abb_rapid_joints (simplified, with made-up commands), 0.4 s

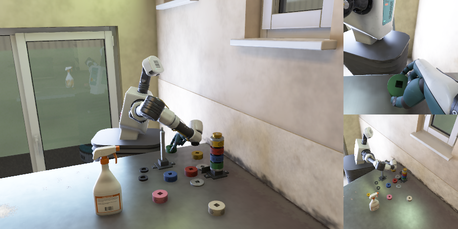R joints -16 115 120 -32 69 106, 259 -223 33, -59 -3 -81, -5 100 1, 38, tips 14 10 124, 14 81 125, 7 45 63, -10 43 56, -22 42 51. Torso joints 140. Base. Camera 295 -1776 665, -2 96 -27, 100 1 -3
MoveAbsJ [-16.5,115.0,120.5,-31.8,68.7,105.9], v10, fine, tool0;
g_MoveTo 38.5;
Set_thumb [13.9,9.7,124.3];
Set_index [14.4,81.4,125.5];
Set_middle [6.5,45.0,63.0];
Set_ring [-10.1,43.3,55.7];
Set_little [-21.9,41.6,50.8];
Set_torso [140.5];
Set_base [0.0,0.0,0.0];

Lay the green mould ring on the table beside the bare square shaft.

MoveAbsJ [-18.5,115.5,119.9,-31.7,67.3,104.2], v30, fine, tool0;
g_MoveTo 23.4;
Set_thumb [14.6,29.9,121.8];
Set_index [16.4,61.7,122.5];
Set_middle [6.6,45.1,63.0];
Set_ring [-10.3,43.5,55.5];
Set_little [-21.2,40.7,51.4];
Set_base [0.1,-0.1,0.0];
